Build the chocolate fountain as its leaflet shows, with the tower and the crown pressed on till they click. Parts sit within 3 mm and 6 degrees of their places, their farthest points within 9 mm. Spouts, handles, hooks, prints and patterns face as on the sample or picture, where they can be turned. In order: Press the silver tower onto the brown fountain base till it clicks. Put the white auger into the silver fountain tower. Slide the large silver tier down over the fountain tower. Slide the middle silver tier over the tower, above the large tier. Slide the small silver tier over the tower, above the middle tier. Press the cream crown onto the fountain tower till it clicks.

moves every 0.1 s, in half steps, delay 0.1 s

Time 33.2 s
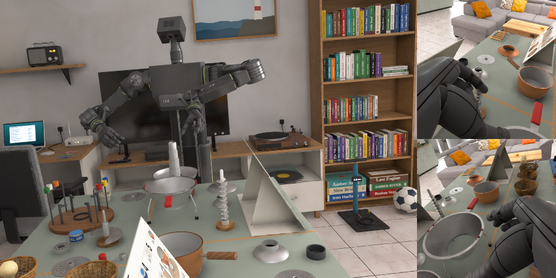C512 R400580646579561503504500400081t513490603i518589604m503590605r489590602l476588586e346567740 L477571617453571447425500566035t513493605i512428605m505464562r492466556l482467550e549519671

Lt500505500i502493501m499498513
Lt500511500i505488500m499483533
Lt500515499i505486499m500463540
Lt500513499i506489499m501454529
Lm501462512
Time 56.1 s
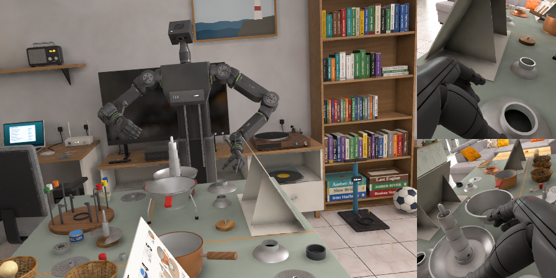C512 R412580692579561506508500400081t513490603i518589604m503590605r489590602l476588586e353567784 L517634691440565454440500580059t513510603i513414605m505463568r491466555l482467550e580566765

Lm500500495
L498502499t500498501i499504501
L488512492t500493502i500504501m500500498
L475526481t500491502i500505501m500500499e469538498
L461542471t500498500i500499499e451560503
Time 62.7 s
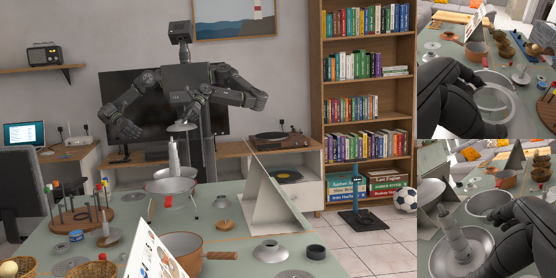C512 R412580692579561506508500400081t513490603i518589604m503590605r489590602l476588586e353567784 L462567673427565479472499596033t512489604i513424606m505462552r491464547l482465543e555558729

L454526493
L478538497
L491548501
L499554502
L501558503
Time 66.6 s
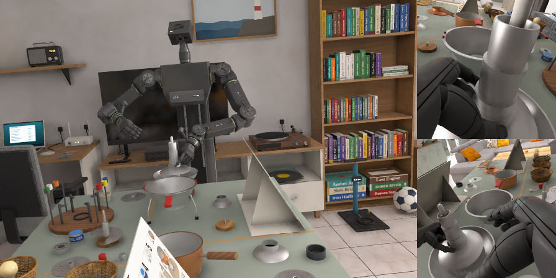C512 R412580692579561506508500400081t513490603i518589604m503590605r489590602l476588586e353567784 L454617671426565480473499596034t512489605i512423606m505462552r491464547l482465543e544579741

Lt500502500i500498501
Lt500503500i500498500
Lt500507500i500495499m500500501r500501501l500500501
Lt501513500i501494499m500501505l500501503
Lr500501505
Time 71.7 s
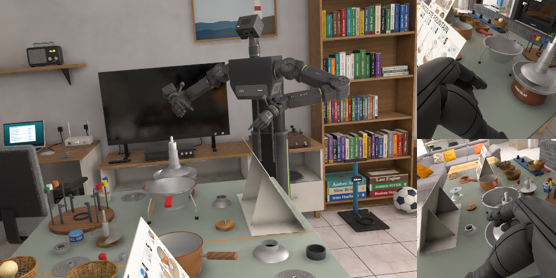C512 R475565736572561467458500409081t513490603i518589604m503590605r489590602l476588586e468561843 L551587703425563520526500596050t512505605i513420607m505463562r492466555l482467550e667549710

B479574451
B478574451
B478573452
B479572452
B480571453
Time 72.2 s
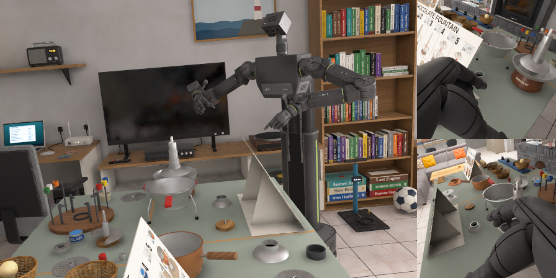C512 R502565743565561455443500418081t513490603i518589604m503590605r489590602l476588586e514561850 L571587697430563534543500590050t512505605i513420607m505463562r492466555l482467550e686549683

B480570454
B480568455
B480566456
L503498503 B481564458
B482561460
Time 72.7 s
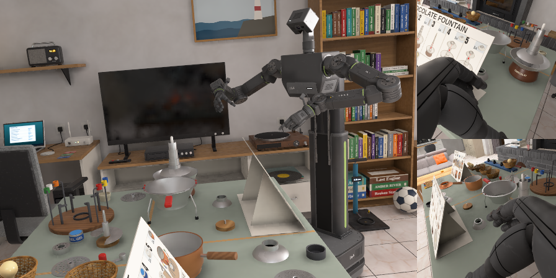C512 R527565744556561444430500429081t513490603i518589604m503590605r489590602l476588586e557561848 L587587688437563545558500582050t512505605i513420607m505463562r492466555l482467550e698549656

B483558461
B483555463
B484552465
B485548468
B486544471
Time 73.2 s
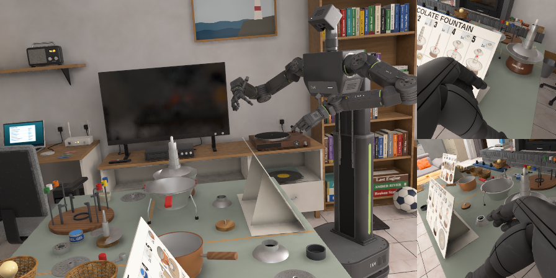C512 R548565743548561437421500439081t513490603i518589604m503590605r489590602l476588586e591561842 L600587679443563553568500573050t512505605i513420607m505463562r492466555l482467550e705549632

B488540474
B489536476
B490532478
B491528481
B493523485
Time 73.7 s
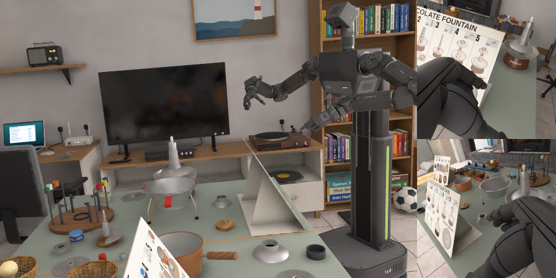C512 R561565740542562433415500447081t513490603i518589604m503590605r489590602l476588586e612561836 L608587671448563558575500566050t512505605i513420607m505463562r492466555l482467550e708549617

B494518488
B495514491
B497510493
hold
B501502499
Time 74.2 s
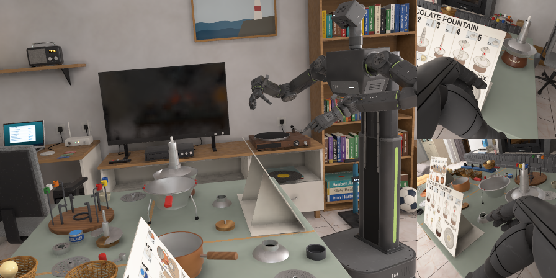C512 R567565739539562432414500450081t513490603i518589604m503590605r489590602l476588586e619561833 L611587668451563560577500563050t512505605i513420607m505463562r492466555l482467550e709549611

B503505500
B507511500
B511516500
B515521500
B518526500
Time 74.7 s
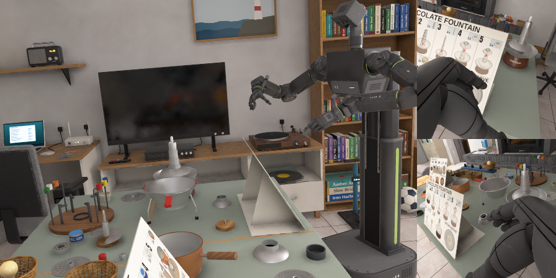C512 R565565734539561431414499450081t513490603i518589604m503590605r489590602l476588586e617561825 L609587663451563560577500564050t512505605i513420607m505463562r492466555l482467550e707549604

B521530500
B524534500
B528538500
B530543500
B533546500
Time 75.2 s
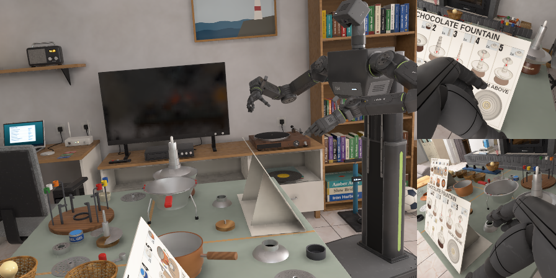C512 R560565713539561431414499450081t513490603i518589604m503590605r489590602l476588586e612561803 L604587642451563560577500564050t512505605i513420607m505463562r492466555l482467550e701549581

B535549500
B537552500
B538555500
B540557500
B542559500
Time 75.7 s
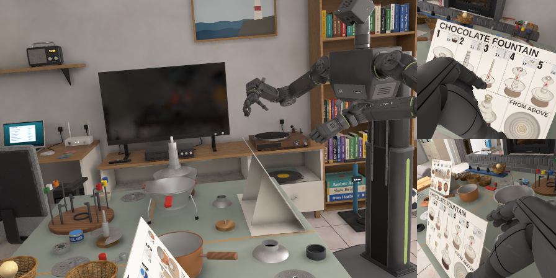C512 R552565680539561432414500450081t513490603i518589604m503590605r489590602l476588586e604561770 L596587609451563560577500563050t512505605i513420607m505463562r492466555l482467550e694549548

B543561500
B543561500
B543561500
B543562500
B543562500
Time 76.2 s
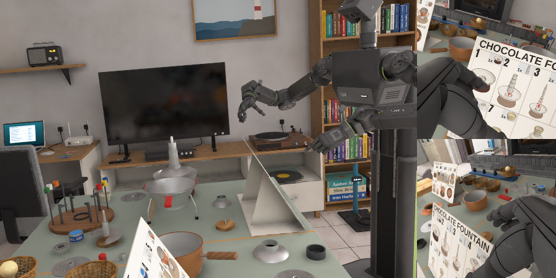C512 R543565641539561432414500450081t513490603i518589604m503590605r489590602l476588586e595561731 L587587571451563560577500563050t512505605i513420607m505463562r492466555l482467550e684549509

B543560500
B542559500
B541558500
B540556500
B538553500
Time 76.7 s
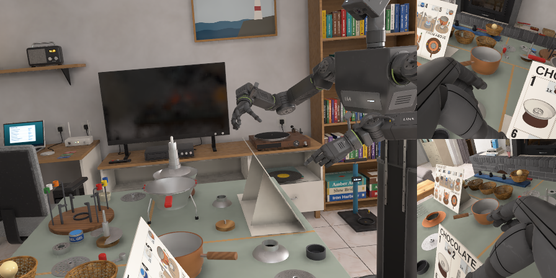C512 R534565603539561432414500450081t513490603i518589604m503590605r489590602l476588586e586561694 L578587533451563560577500563050t512505605i513420607m505463562r492466555l482467550e675549472

B535550500
B533547500
B531544500
B529540500
B526536500
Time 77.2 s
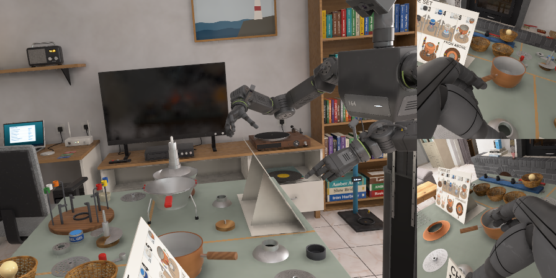C512 R527565573539562432414500450081t513490603i518589604m503590605r489590602l476588586e579561665 L571587503451563560577500563050t512505605i513420607m505463562r492466555l482467550e668549443

B522532500
B519527500
B516522500
B512517500
B509513500
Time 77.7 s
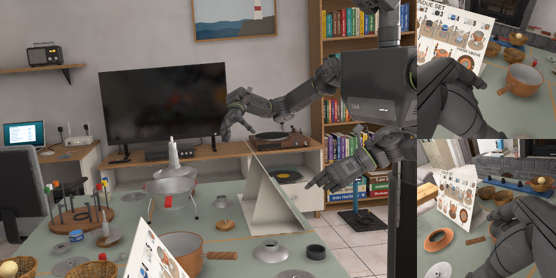C512 R523565555539562432414500450081t513490603i518589604m503590605r489590602l476588586e575561649 L566587485451563560577500563050t512505605i513420607m505463562r492466555l482467550e665549427

B505508500
hold
hold
hold
hold
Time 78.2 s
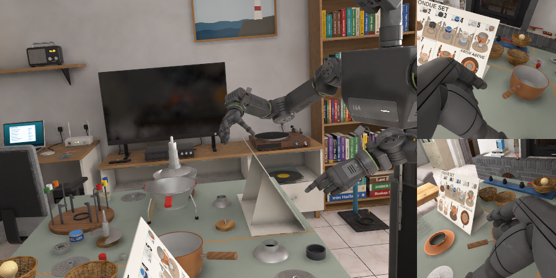C512 R522565552539561432414500450081t513490603i518589604m503590605r489590602l476588586e575561646 L566587482451563560577500563050t512505605i513420607m505463562r492466555l482467550e664549424

hold
hold
hold
hold
hold
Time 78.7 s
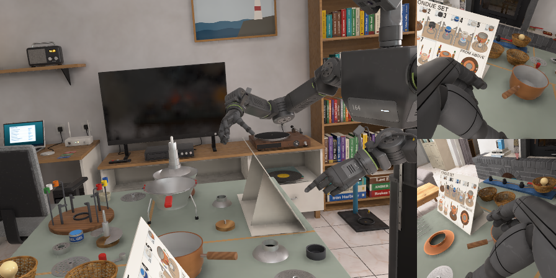C512 R522565552539561432414500450081t513490603i518589604m503590605r489590602l476588586e575561646 L566587482451563560577500563050t512505605i513420607m505463562r492466555l482467550e664549424

hold
hold
Lt500504499i500493498
Lt500506498i500491497
Lt500505499
hold
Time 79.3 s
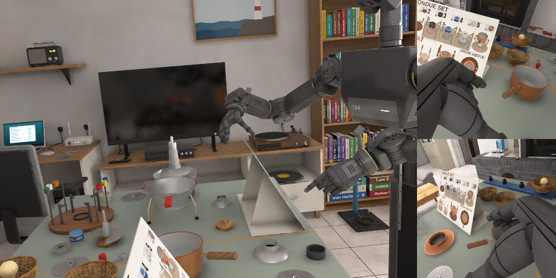C512 R522565552539561432414500450081t513490603i518589604m503590605r489590602l476588586e575561646 L566587482451563560577500563056t512508603i513416605m505463562r492466555l482467550e664549424

Lt500501500
hold
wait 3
L497514510t500497501i500503500
L489532520500502500500t500491501i500504500
L479558533500504500500t500491501i500503500
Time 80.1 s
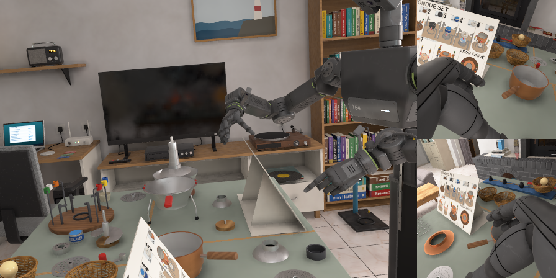C512 R522565552539561432414500450081t513490603i518589604m503590605r489590602l476588586e575561646 L565588483451563560577500563056t512509604i513418606m505463562r492466555l482467550e663551425

L471578543502506501500t500495500i500500499
L465592550t500498500i500498499
L463602555502506501500t500499500i500497498
L463604557499506502500t500496501i500495499e455582555
L462606559499506502500t500492501i499500500m500500498r500500499l500500499e456578559
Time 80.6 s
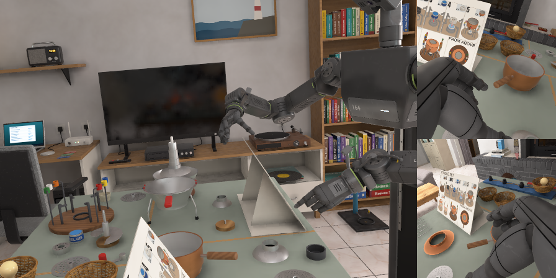C512 R522565552539561432414500450081t513490603i518589604m503590605r489590602l476588586e575561646 L558605492453562562580500560045t513501605i513423607m505463562r492466555l482467550e655568433

L462606559500506500500t500500499i500497498m500500501r500500501l501500500e456574564
L462606559500506500500t500502500i500499499m500500501l500500501e459572569
L463602557500506500500t500504499i500498498m500500501r500500501l500500501e460566571
L466596552500506500500t500502500e465558571
L471578543i500497498e471546562
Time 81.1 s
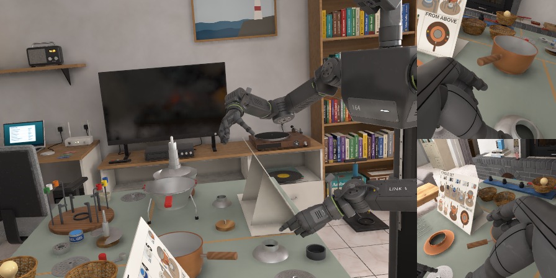C512 R522565552539561432414500450081t513490603i518589604m503590605r489590602l476588586e575561646 L550627504455562565582500557044t513500605i513423607m505463563r492466556l482467551e647582447

L479560533500504500500i500496498e478534550
L489536520t500496500r500500499l500500499e486520531
Lt500491500i500501500m500500498r500500498l500500498e493510517
L499504502t500487501i500506501m500500497r500500497l501500498
Lt500504500i500496498m500500501r500500501l500500501
